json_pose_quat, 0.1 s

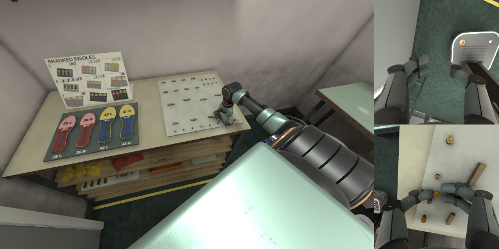R 421 -530 849, 0 1 -100, 100 -5 -1, 15, tips 0 -17 130, 12 15 131, -12 16 131. L 207 290 774, -3 13 -99, -11 -99 -12, 30, tips 0 24 145, 12 -23 147, -12 -23 147. Base. Head -36 52. Camera 112 -46 1512, 50 -36 -79, -59 -81 0
{"right": {"position": [0.421, -0.530, 0.849], "rotation": [0.004, -0.726, -0.688, -0.001], "gripper": 0.015, "thumb": [0.000, -0.017, 0.130], "index": [0.012, 0.015, 0.131], "middle": [-0.012, 0.016, 0.131]}, "left": {"position": [0.207, 0.290, 0.774], "rotation": [0.062, -0.996, 0.053, 0.017], "gripper": 0.030, "thumb": [0.000, 0.024, 0.145], "index": [0.012, -0.023, 0.147], "middle": [-0.012, -0.023, 0.147]}, "base": [0.000, 0.000, 0.000], "head": [-0.630, 0.908]}

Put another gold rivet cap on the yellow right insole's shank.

{"right": {"rotation": [0.003, -0.726, -0.688, 0.000], "gripper": 0.013, "thumb": [0.000, -0.014, 0.130], "index": [0.012, 0.013, 0.131], "middle": [-0.012, 0.014, 0.131]}, "left": {"rotation": [0.062, -0.997, 0.053, 0.016], "index": [0.012, -0.023, 0.146], "middle": [-0.012, -0.023, 0.146]}}
